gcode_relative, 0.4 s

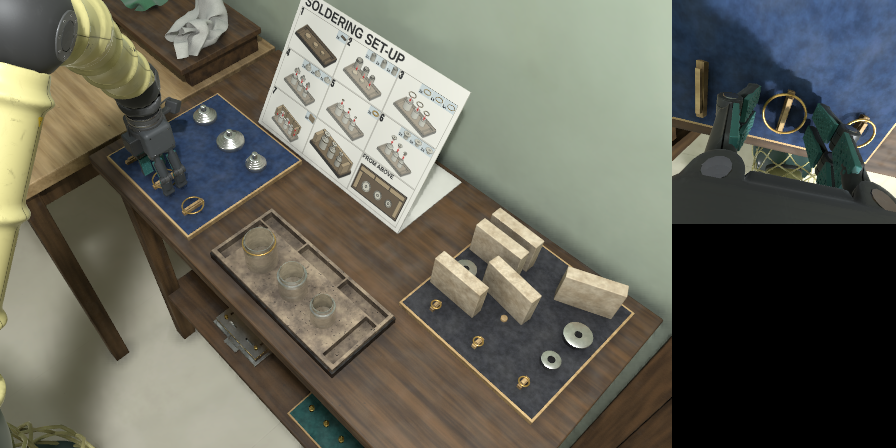R 674 91 36, 0 0 -100, -18 -98 0, 63. Camera 199 -687 977, 49 36 -79, 60 -80 0

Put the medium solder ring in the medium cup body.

G91 G1 X-0.8 Y0.2 Z-3.1 A0.0 B0.0 C0.0 S55.4
